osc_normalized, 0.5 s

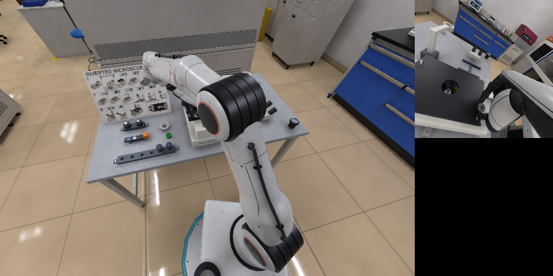R 566 267 890, 0 0 -100, 8 -100 0, 14, tips 17 40 176, 28 89 178, 9 64 98, -14 59 88, -31 58 80. Base. Camera 15 164 1434, 59 5 -80, 9 -100 0

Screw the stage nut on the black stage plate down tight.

[0.000, 0.000, 0.000, 0.000, 0.000, 0.000, 1.00, -0.014, 0.080, 0.000, 0.023, -0.078, -0.006, 0.000, 0.000, 0.000, 0.000, 0.000, 0.000, 0.000, 0.000, 0.000, 0.000, 0.000, 0.000]
